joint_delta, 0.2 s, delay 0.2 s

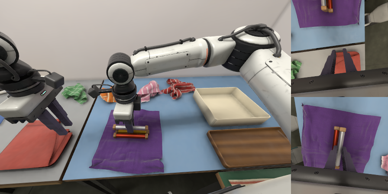R joints 104 18 -99 104 101 -82 11, 395 -25 48, 1 0 -100, 95 -30 1, 17. L joints 127 43 -119 111 -65 80 -43, 414 194 108, 0 0 -100, -98 20 0, 24. Torso joints 211. Base. Head -15 42. Camera 151 -22 427, 72 -19 -67, -26 -97 0

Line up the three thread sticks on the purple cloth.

R489501493518488510514496 B500500500 E500500
